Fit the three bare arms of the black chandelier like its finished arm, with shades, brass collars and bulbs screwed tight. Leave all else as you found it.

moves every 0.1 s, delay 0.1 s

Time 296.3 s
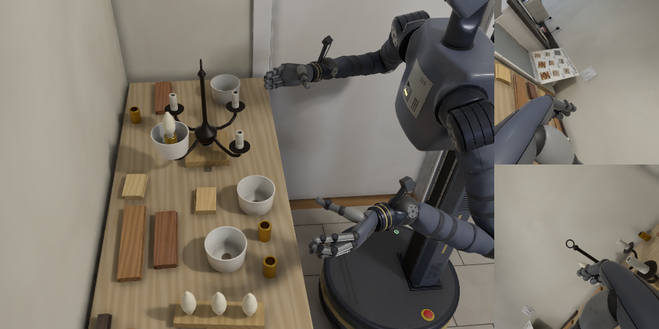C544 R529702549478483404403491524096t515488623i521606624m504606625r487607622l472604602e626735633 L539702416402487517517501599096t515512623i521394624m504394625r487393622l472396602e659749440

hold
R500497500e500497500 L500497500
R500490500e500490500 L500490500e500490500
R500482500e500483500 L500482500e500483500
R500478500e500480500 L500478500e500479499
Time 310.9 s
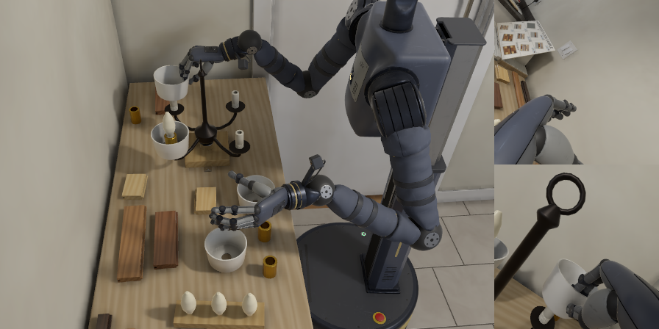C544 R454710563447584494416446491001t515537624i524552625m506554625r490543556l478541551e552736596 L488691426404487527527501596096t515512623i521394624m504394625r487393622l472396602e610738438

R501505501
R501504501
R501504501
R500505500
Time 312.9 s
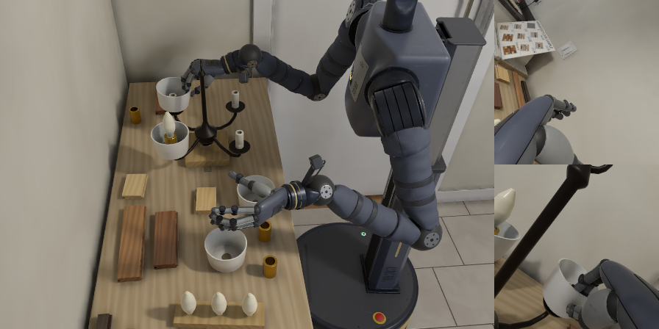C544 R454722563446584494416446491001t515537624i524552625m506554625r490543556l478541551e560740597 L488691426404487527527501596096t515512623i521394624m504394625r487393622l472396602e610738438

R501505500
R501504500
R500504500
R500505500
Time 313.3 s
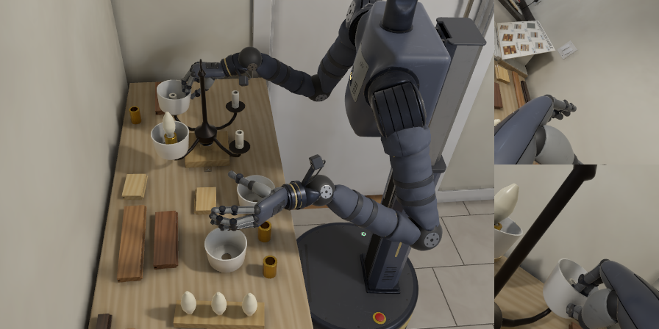C544 R454724563446584494416446491001t515537624i524552625m506554625r490543556l478541551e561740596 L488691426404487527527501596096t515512623i521394624m504394625r487393622l472396602e610738438

R501505500t502517493i499495498
R501504500
R501504500
R500504500
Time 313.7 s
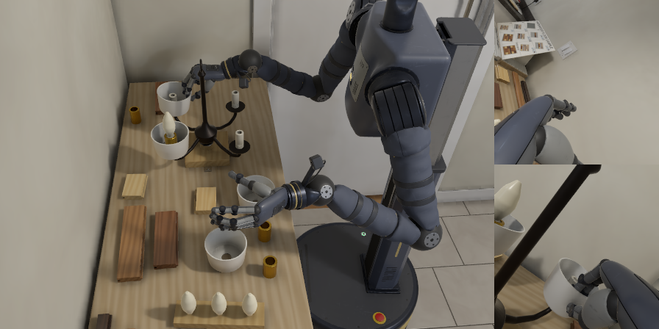C544 R454726563446584494416446491000t515538624i524552625m506554625r490543556l478541551e563741596 L489691426404487527527501596096t515512623i521394624m504394625r487393622l472396602e610738438

R500499500
R499499500
hold
hold
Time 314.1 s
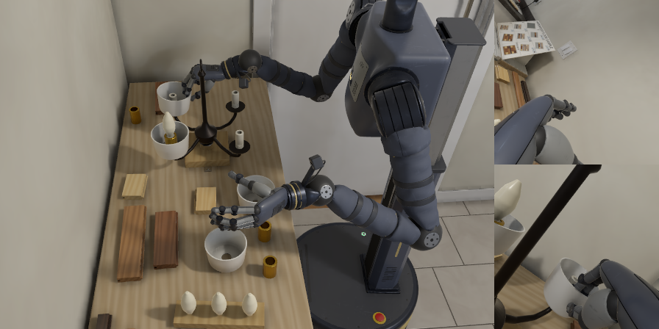C544 R454726563446584494416446491000t515538624i524553625m506554625r490543556l478541551e563741596 L488691426404487527527501596096t515512623i521394624m504394625r487393622l472396602e610738438

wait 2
Rt502514495m500494497
Rt501506499i499498500m500497499
Rt500499500i500501500m500501500
Rt500498500i500502500m500502500
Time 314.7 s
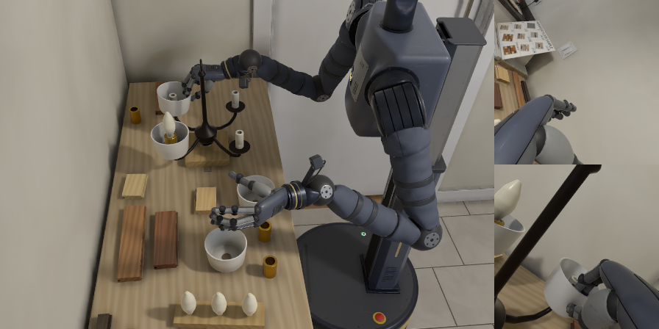C544 R454726563446584494416446491002t515537624i524553626m506554625r490543556l478541551e563741596 L488691426404487527527501596096t515512623i521394624m504394625r487393622l472396602e610738438

Rt500497500i500503500m500503500
Rt500496500i500504500m500504500
Rt500490500i500512500m500512500r500498504l500500502
Rt500489500i500517499m500513500r500499504l500499503
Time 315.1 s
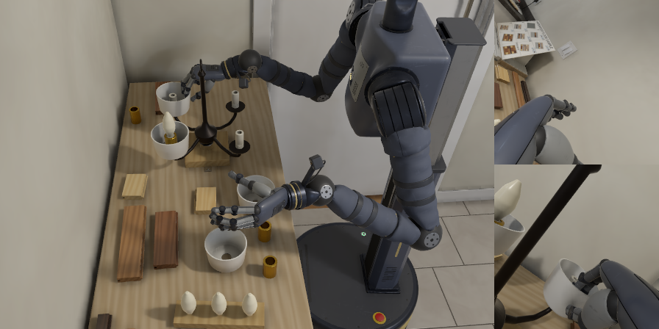C544 R454726563446584494416446491010t515533624i524558626m506559625r490543556l478541551e563741596 L488691426404487527527501596096t515512623i521394624m504394625r487393622l472396602e610738438

Rt500492500i499514499r500498507l501498506
R500500500i499506499m500504500
Ri500499500r500500504l500500503
Rr500500502l500500502
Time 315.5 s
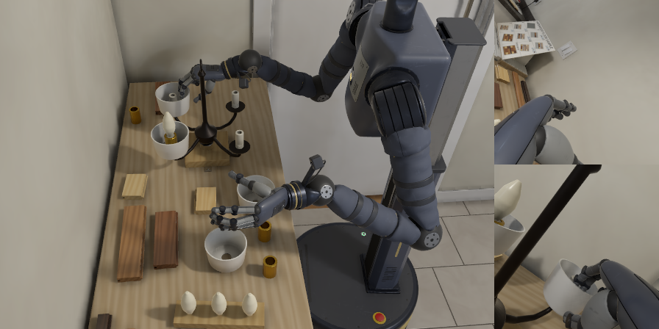C544 R454726563446584494416446491033t515524624i523572625m506570625r490541563l478539557e563741596 L488691426404487527527501596096t515512623i521394624m504394625r487393622l472396602e610738438

Rr500500502
Rl501499502
Rr500500502l501500501
R500494500l501500501
R500486500
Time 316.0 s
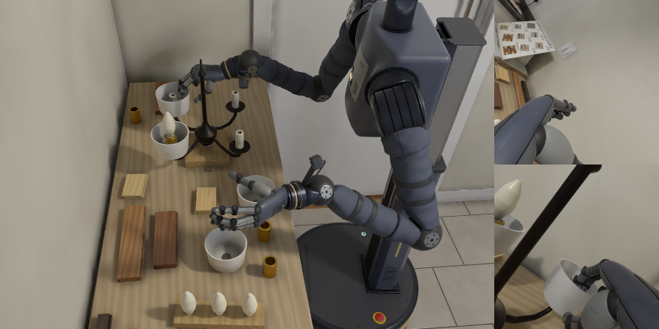C544 R454726563446584494416446491032t515524624i524570625m506570625r490541566l479539559e562740596 L488691426404487527527501596096t515512623i521394624m504394625r487393622l472396602e610738438

R499476500
R498470501
R498477501
R499491500
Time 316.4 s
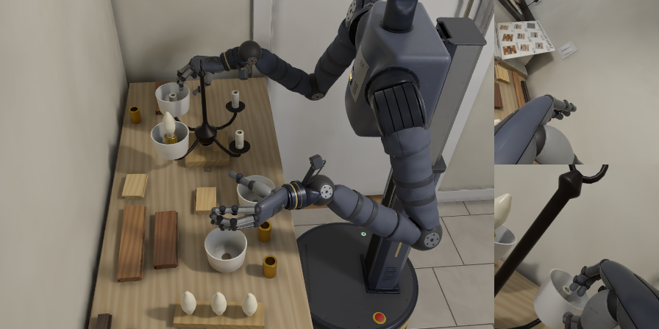C544 R454715563446584494417446491032t515524624i524570625m506570625r490541566l479539559e555738597 L488691426404487527527501596096t515512623i521394624m504394625r487393622l472396602e610738438

hold
hold
hold
R500500500t500497501i499504501m500498499
Rt500488502i498514502m499486490
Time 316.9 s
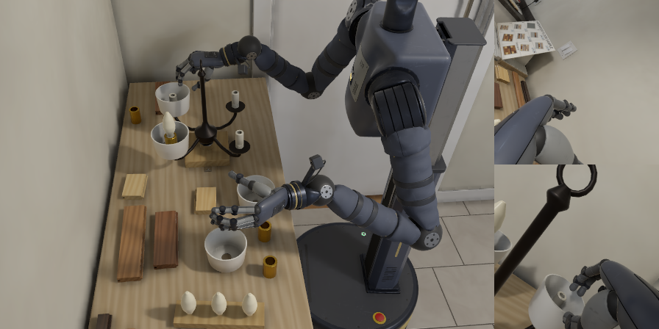C544 R454714563446584494416446491033t515523624i524571625m506570625r490541566l479539559e555738596 L488691426404487527527501596096t515512623i521394624m504394625r487393622l472396602e610738438

Rt500476501i497526501m499478474
Rt501474500i494528498m500477457
Rt500476497i494520497m501488463
Ri495510497m501496477
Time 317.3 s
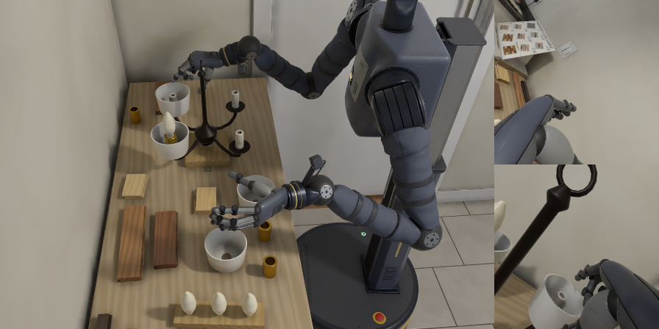C544 R454714563446584494416446491063t515495625i518602625m505544583r490541566l479539559e555738596 L488691426404487527527501596096t515512623i521394624m504394625r487393622l472396602e610738438

hold
Rm500500497
hold
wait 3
R490486503501498500500t500509502i499496501
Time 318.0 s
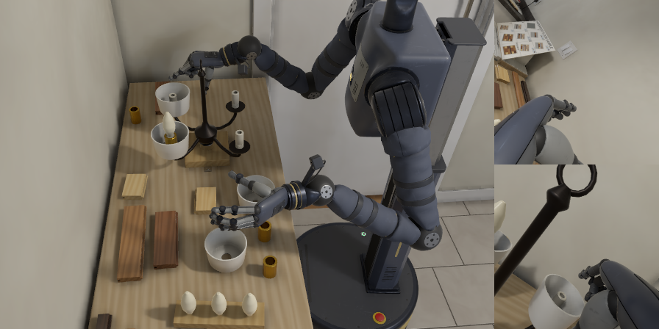C544 R454714563446584494416446491071t515488623i516603625m506544574r490541566l479539559e555738596 L488691426404487527527501596096t515512623i521394624m504394625r487393622l472396602e610738438

R480474506503496500500t500517502i499488501
R479478506507492499500t500515501i500488500
R482489505511489499500t500510499i500492499
R482495505512488499500t500508499i500492499
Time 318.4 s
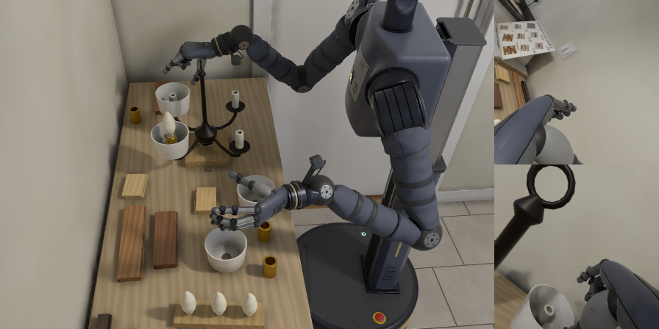C544 R446706565447585496417448479048t515504625i515590626m506544574r490541566l479539560e543729602 L488691426404487527527501596096t515512623i521394624m504394625r487393622l472396602e610738438

R480497506512487499500t500502500i500497500
R476498507512487499500t500508500i500491500m500500499r500500499l500500499
R473499508512487499500t500505500i500494500m501500500r500499500l500500501
R472499508512487499500t500504500m501500500l500500501
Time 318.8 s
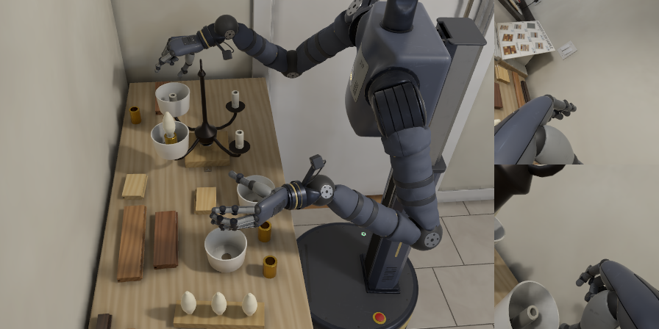C544 R436705568449586503423456454038t515511624i515583625m506544574r490541566l479539559e535719610 L489691426404487527527501596096t515512623i521394624m504394625r487393622l472396602e610738438

R472499508512487499500t500501500i500497500m500500501l500500501
R472500508512487499500t501508500i501491500m500500498r500500498l500500498
R472500508512487499500t500501500i500498500m499500500r500500499l500500499
R474502507512487499500i500502500
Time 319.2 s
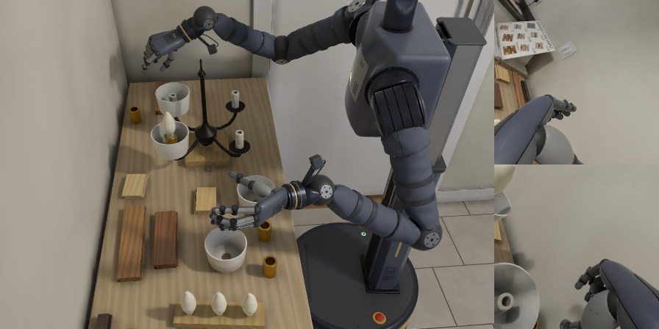C544 R424705572449586509434468432028t515516624i515575625m506544573r490540565l478539559e525708611 L488691426404487527527501596096t515512623i521394624m504394625r487393622l472396602e610738438

R476503506512487499500m500500501r500500501
R479504506512488500500t500499500
R482506505512488500500
R483509505511488499500
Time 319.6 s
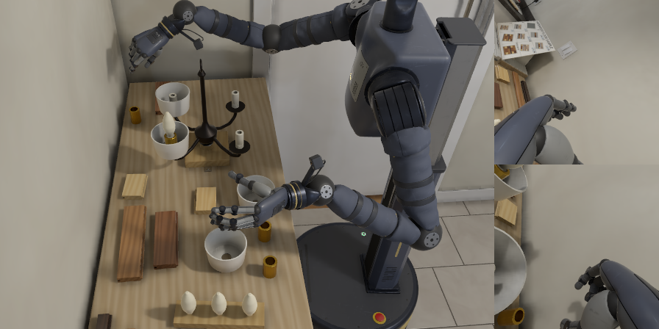C544 R413707575448584515448483416032t515514624i515579625m506544574r490540566l478539559e518698608 L488691426404487526527501596096t515512623i521394624m504394625r487393622l472396602e610738438

R483514505510489499500
R482527505508492499500
R482540505505495500500
R489547503503497500500
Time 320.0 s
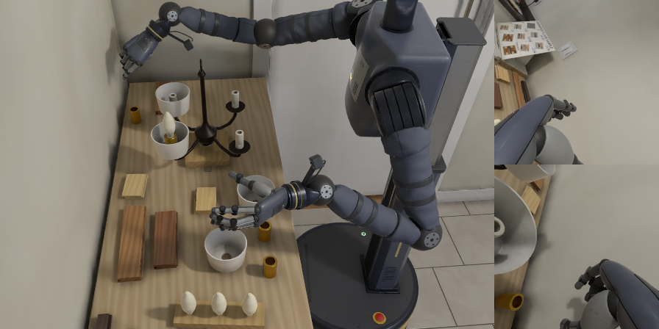C544 R405716577447583519461496408032t515514624i515579625m506544574r490540566l478539559e513693601 L488691426404487526527501596096t515512623i521394624m504394625r487393622l472396602e610738438

R496547502503497500500
R500542501
R500535500502498501500
R500526500
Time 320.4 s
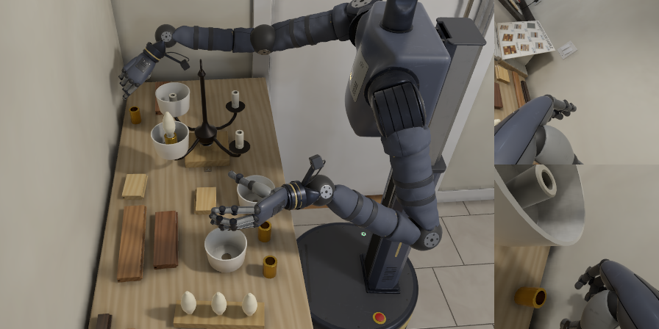C544 R403736578447582519464499407032t515514624i515579625m506544574r490540566l478539559e513696597 L488691426404487527527501596096t515512623i521394624m504394625r487393622l472396602e610738438

R501518500501499500500
R501509500
R500502500
hold
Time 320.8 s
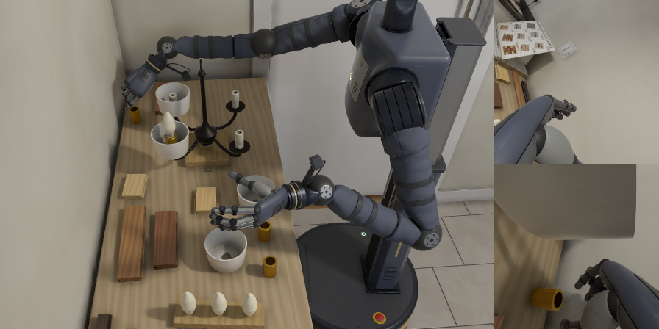C544 R403742578446582520466500406032t515514624i515579625m506544574r490540566l478539559e513697595 L488691426404487527527501596096t515512623i521394624m504394625r487393622l472396602e610738438

hold
R500506500t500503500i500497500
R500513500t500505500i500495500
R501517500t500503500i500498500
